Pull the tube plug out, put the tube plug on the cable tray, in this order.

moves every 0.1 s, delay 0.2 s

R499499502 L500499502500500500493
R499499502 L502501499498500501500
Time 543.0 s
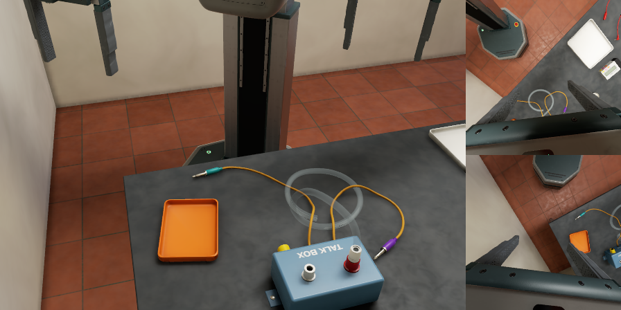C539 R430598440500600500593500463128e398543519 L574602464500600500593500463128e641523516

L507505496494500502494
L512510491489500504500
L518514487485499506500
L520517482482498507493e538559520
L519518477480498508500e533552524
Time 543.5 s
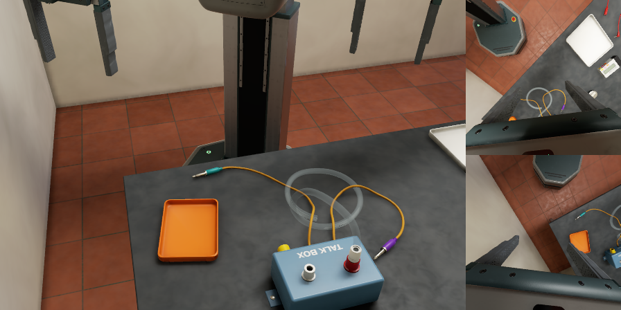C539 R430598440500600500593500463128e398543519 L578605461497600492593500463115e647531519

L517518474479497507493e524531528
L515518468478496507500e516516527
L513518463477494507494
L509518454477491507500
L505517447478489506493
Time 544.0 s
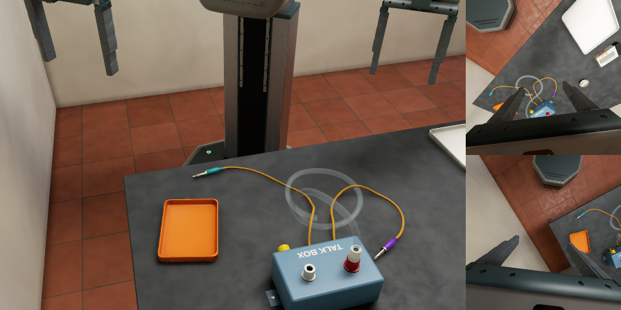C539 R429598440500600500593500463128e398543519 L585612450488593465594500467095e657544530

L499514447482488505500
L493510451486489503500
L490506457489489502500
L489503462491489501493
L490502464493489501500
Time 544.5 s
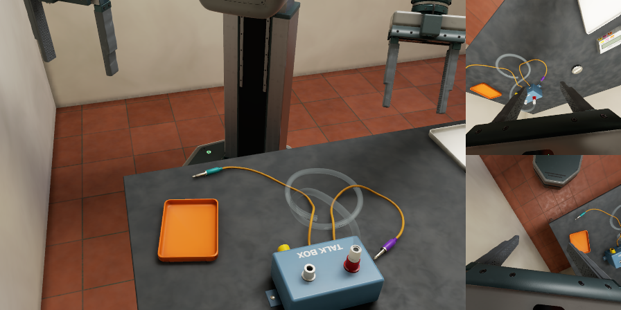C539 R430598440500600500593500463128e398543518 L584618429489581442598500482081e658558523

L488502466495489501500
L487502467497489501500
L484501468498490500494
L478500462498488499500
R499499502 L471499453499485499493
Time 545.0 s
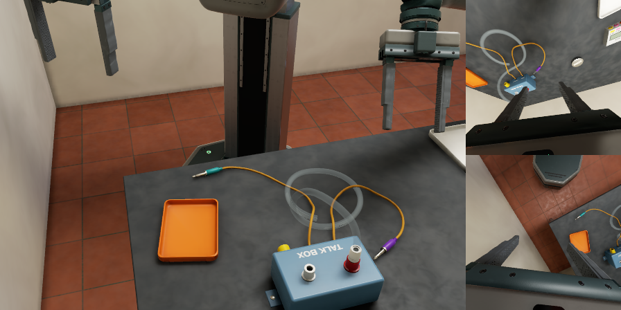C539 R430598440500600500593500463128e398542519 L580619417496578437600501494075e649594505

L464499445501482499500
L458498442503481500493
L455497442504481500500
L453496444505481500494
L452497445507481501500
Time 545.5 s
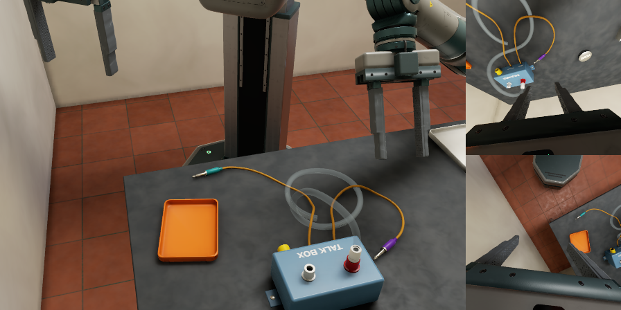C539 R430598440500600500593500463128e398542519 L566620394511580441598501518055e620610480

L451498447508482502493
L456503453508484502500e419479463
L464509461506487502500e433481473
L476510473504491501500e455486484
hold
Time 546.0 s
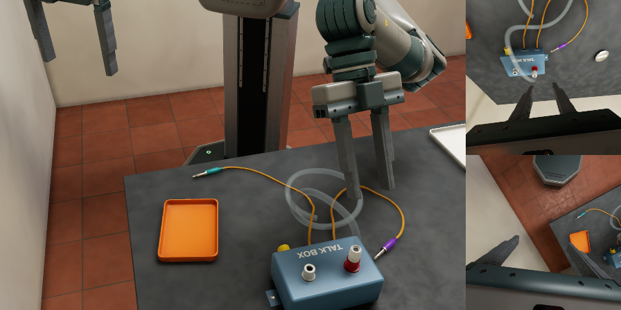C539 R430598440500600500593500463128e398542519 L551621376520586452592500538048e588605463

hold
hold
hold
hold
L499499501
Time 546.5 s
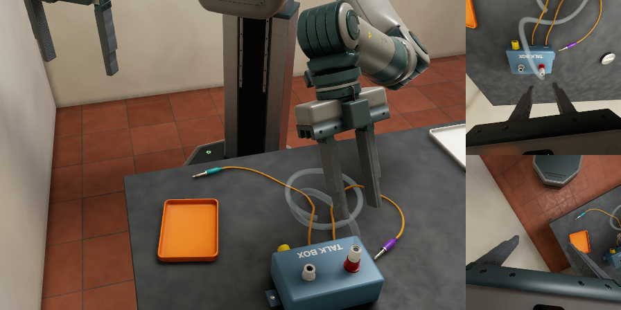C539 R430598440500600500593500463128e398542519 L548623372521587455591500542048e582603461

hold
L500502501
L501512499
L502525496
L503538493
L504544492
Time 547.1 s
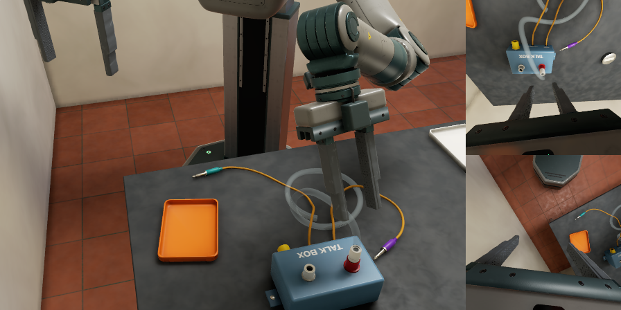C539 R430598440500600500593500463128e398542519 L548625371521587455591500542048e582604461

L504543493
L503536495
L502527496
L501519498499500500488
L501511499
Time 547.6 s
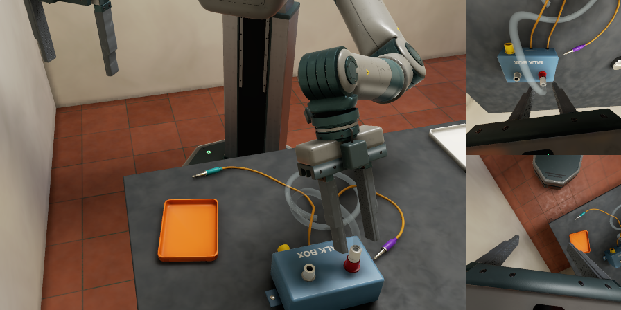C539 R430598440500600500593500463128e398542519 L549640368521587455591500542048e582611464

L500505500
hold
hold
L500499502500500500464
hold
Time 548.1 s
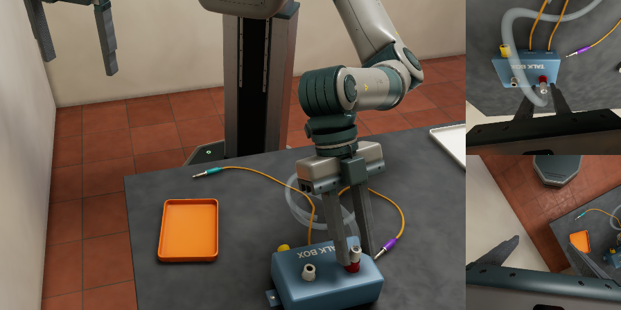C539 R430598440500600500593500463128e398542519 L550645367521586454591500542036e582613464

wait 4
L499496501
L499493501
L499489501
L499485501
L499480502
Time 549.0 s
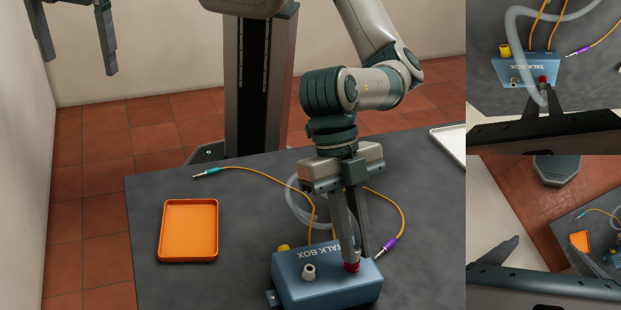C539 R430598440500600500593500463128e398542519 L550645367522587455591499542016e582613464

L499475502
L499470502
L499468502
L499483502
L500493500
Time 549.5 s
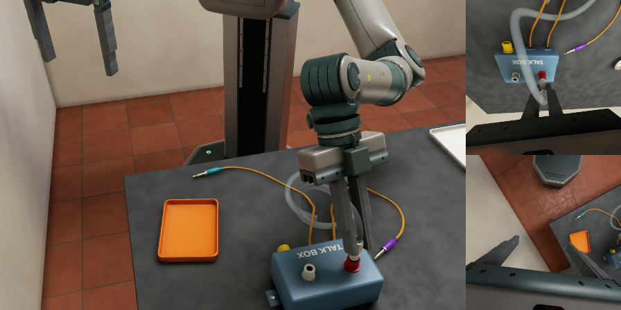C539 R429597440500600500593500463128e398542519 L549636368521586454591500542016e582609463

hold
hold
hold
hold
hold
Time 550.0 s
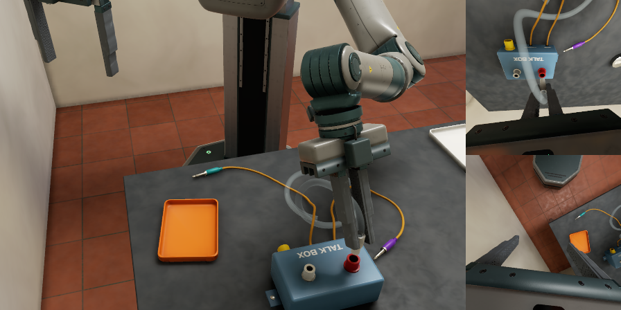C539 R430598440500600500593500463128e398542519 L550636367521586454591500542016e582609463

hold
hold
L499497502
hold
hold
L499498502
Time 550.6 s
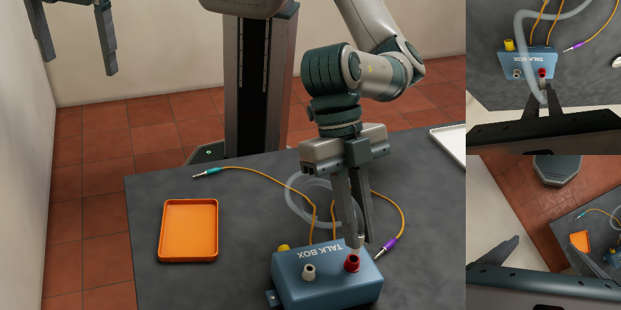C539 R430598440500600500593500463128e398542519 L550635368521586454591500542016e582609463

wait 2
L489494508502504500500
L476489514504508499500
L459483522506514498500e483490494
L447482528508518497500e476488492
L439482532509521496500e471487492
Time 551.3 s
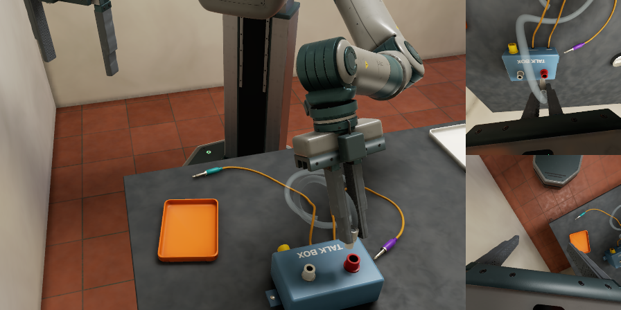C539 R430598440500600500593500463128e398542519 L544633370519587455593498536016e580608462

L436484534510522496500
L435488534510523496500
L434491535510523496500
L433496535510523497500e465484493
L433500535510523497500e472476493
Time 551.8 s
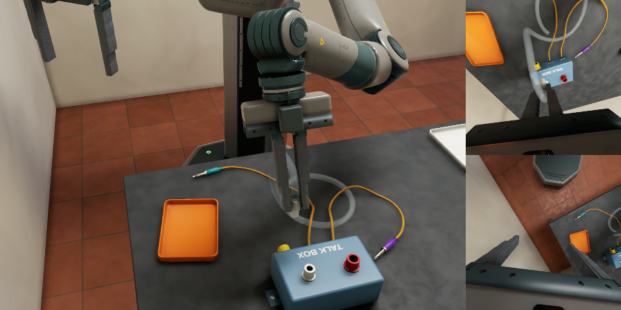C539 R430598440500600500593500463128e398542519 L518628383511592463599490504016e569604459

L434505534510523496500e474468492
L435511533510523497500e470476495
L437519531510523497500
L439527529510523497500
L444537526510523497500
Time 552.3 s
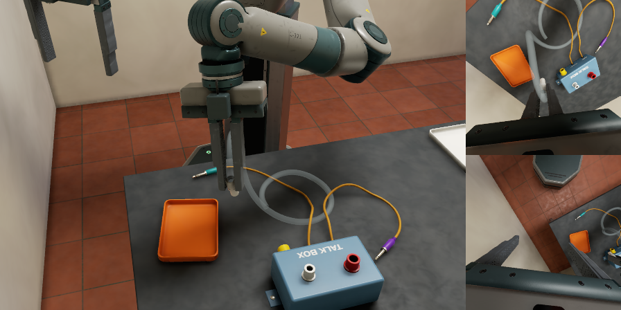C539 R430598440500600500593500463128e398542519 L492632395506596472595486472016e558596457

L451545521510522496500
L463549515509520497500
L475548508507518497500
L487542503
L495535500502507499500
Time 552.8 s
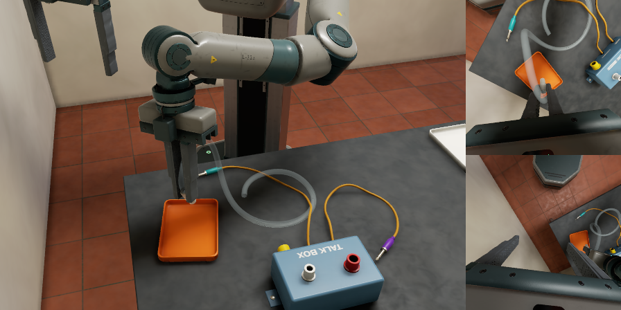C539 R429598440500600500593500463128e398542519 L477648401505598483584487448016e543600459

L499527499
L501519499
L501512499
L501507500
hold
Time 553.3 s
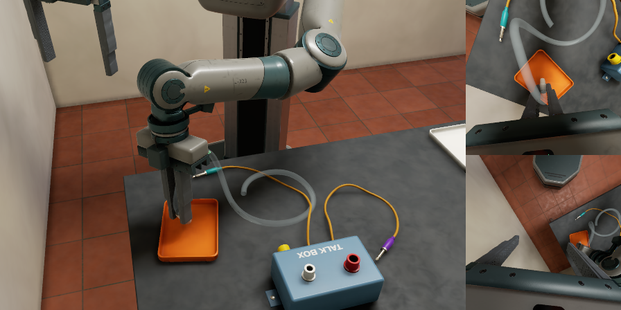C539 R430598440500600500593500463128e398542519 L475658401505599484581487443016e541604461

L500501501
hold
hold
hold
hold
hold
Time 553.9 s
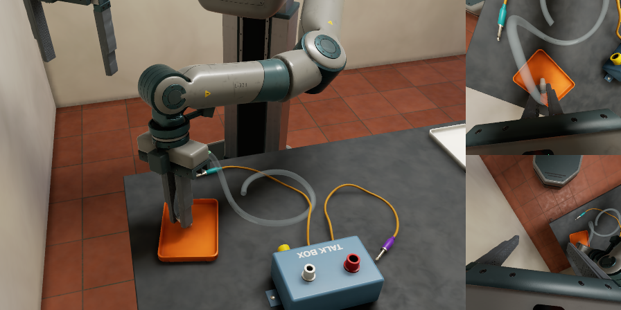C539 R430598440500600500593500463128e398542519 L475660401504599484581487443016e541605461

L501498502
hold
hold
L501499501
L501499501
hold
hold
L501499501500500500532
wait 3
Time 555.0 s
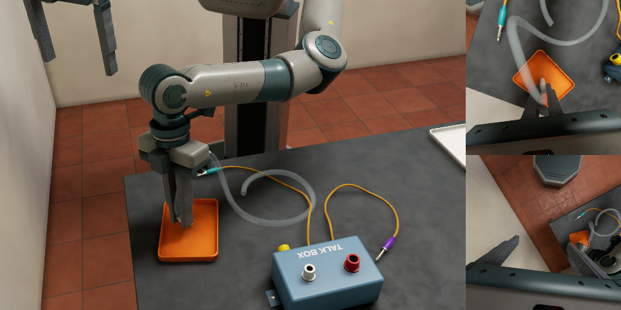C539 R430598440500600500593500463128e398542519 L476660401504599484581487443043e542605461

L499494501500500500503
L497486500
L494472499500500500509
L491456497
L490442496500500500508e482461496
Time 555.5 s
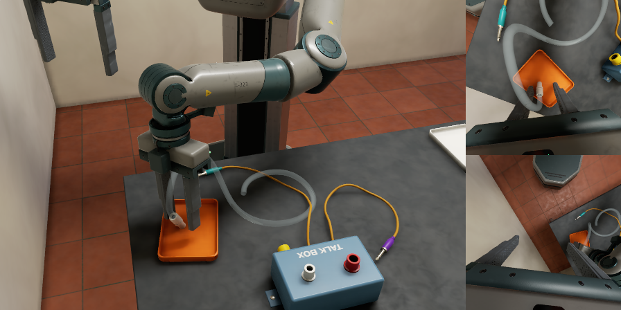C539 R430598440500600500593500463128e398542519 L475658400504599484581487443060e541603460

L490433496
L492435497500500500504
L494442499
L496456500
L498473500
